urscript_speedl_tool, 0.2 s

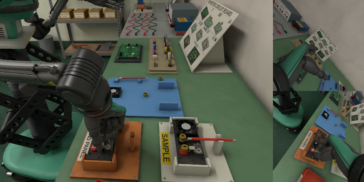R -92 344 299, -5 98 -21, 13 21 97, 0, tips 15 36 125, 16 56 126, 7 44 64, -10 41 58, -21 41 52. L -114 131 941, 64 21 -74, -73 -13 -67, 96, tips 15 12 123, 21 -106 124, 4 -106 125, -13 -107 122, -28 -104 102. Camera 399, -1 56 83, 100 3 0

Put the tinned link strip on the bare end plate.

speedl(in_tool([0.000, 0.000, 0.000, 0.00, 0.00, 0.00]), a=5) # right
rq_move(255) # right
set_thumb([-0.004, -0.019, 0.003]) # right
set_index([-0.002, 0.020, 0.004]) # right
set_middle([0.000, 0.000, 0.000]) # right
set_ring([0.000, 0.000, 0.000]) # right
set_little([0.000, 0.000, 0.000]) # right
speedl(in_tool([0.000, 0.000, 0.000, 0.00, 0.00, 0.00]), a=5) # left
rq_move(0) # left
set_thumb([0.000, 0.000, 0.000]) # left
set_index([0.000, 0.000, 0.000]) # left
set_middle([0.000, 0.000, 0.000]) # left
set_ring([0.000, 0.000, 0.000]) # left
set_little([0.000, 0.000, 0.000]) # left
